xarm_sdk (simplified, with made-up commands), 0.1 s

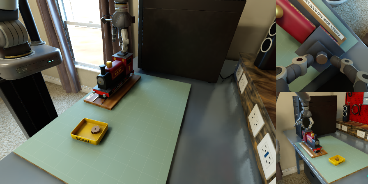R 445 356 219, 0 0 -100, -76 65 0, 35, tips 0 -30 175, 30 125 157, 0 28 178, -30 123 159. Base. Camera 938 -273 456, -44 71 -55, 84 54 2
arm.set_servo_cartesian([445.0, 355.6, 219.0, -179.9, 0.2, -130.2])
arm.set_gripper_position(195)
arm.move_thumb(0.0, -30.3, 175.4)
arm.move_index(30.3, 124.6, 156.7)
arm.move_middle(0.0, 28.0, 178.1)
arm.move_ring(-30.3, 122.7, 158.9)
base.move(0.0, 0.0, 0.0)

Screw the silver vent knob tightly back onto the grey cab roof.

arm.set_servo_cartesian([444.8, 355.7, 217.3, -180.1, -0.3, -105.2])
arm.set_gripper_position(196)
arm.move_thumb(0.0, -30.0, 175.3)
arm.move_index(30.3, 124.3, 156.7)
arm.move_middle(0.0, 27.8, 178.1)
arm.move_ring(-30.3, 125.1, 157.0)
